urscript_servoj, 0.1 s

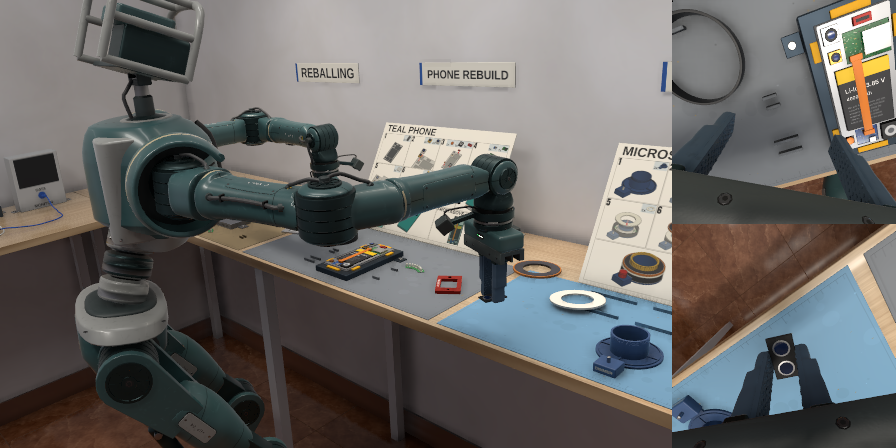R joints 87 61 -86 70 -91 90 10, 516 -463 908, 0 1 -100, 2 100 1, 23. L joints 88 29 -89 106 -92 90 65, 422 76 905, 1 -1 -100, -19 -98 1, 90. Torso joints 347. Base. Camera -77 -1322 1380, 33 89 -31, 93 -37 -8
servoj([1.5181, 1.0698, -1.5076, 1.2225, -1.5875, 1.5752, 0.1734]) # right
rq_move(202) # right
servoj([1.5389, 0.5139, -1.5612, 1.8437, -1.6032, 1.5635, 1.1359]) # left
rq_move(45) # left
set_torso([0.347])
set_base([0.000, 0.000, 0.0000])

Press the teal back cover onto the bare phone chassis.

servoj([1.5185, 1.0700, -1.5078, 1.2236, -1.5884, 1.5754, 0.1743]) # right
rq_move(255) # right
servoj([1.5349, 0.6984, -1.5555, 1.8954, -1.5985, 1.5708, 0.9333]) # left
